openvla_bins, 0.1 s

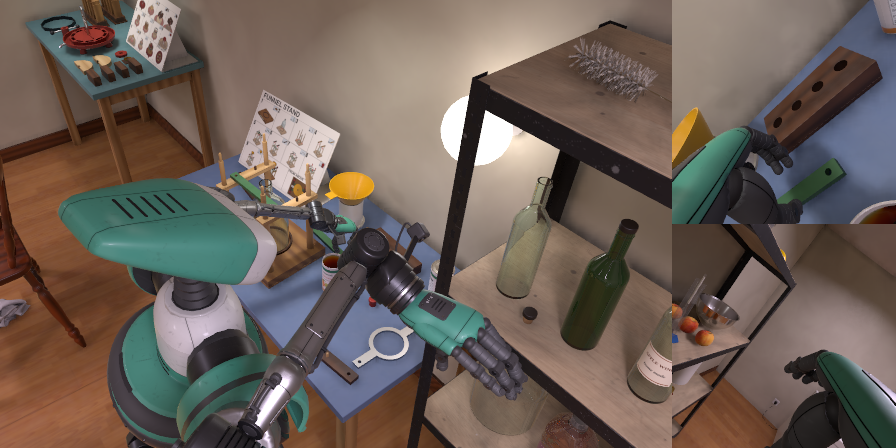R 193 199 785, 38 85 36, 71 -1 -71, 96, tips 15 -12 123, 21 106 124, 4 106 125, -13 107 122, -28 104 102. L 27 71 1837, -4 67 74, -81 41 -42, 36, tips 15 -21 124, 24 -72 125, 6 -73 125, -10 -40 66, -21 -39 59. Base. Camera 2045, 1 -75 -66

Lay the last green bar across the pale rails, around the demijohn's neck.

128 128 128 128 128 128 255 128 128 128 128 128 128 128 128 128 128 128 128 128 128 128 128 128 128 128 128 128 97 128 128 128 128 128 128 128 128 128 128 128 128 128 128 128 128 128 128
